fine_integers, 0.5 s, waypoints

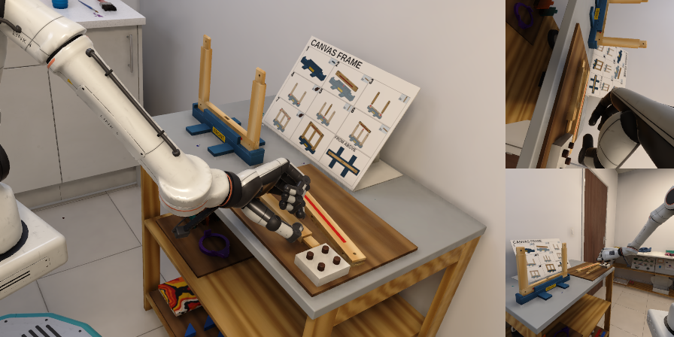R 458 -524 78, 43 -74 -51, 89 45 8, 9, tips 24 44 155, 25 88 157, 9 62 105, -14 57 94, -31 55 85. Base. Camera -251 -862 671, 70 48 -52, 61 -79 10
45783,-52360,7793,11716,18150,-5604,932,2427,4431,15453,2517,8831,15668,878,6155,10524,-1390,5709,9378,-3051,5541,8463,0,0,0

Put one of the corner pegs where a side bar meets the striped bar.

43211,-57582,6509,13387,18293,-6187,968,2420,4403,15461,2510,8815,15666,870,6221,10541,-1444,5703,9376,-2969,5539,8487,0,17,0
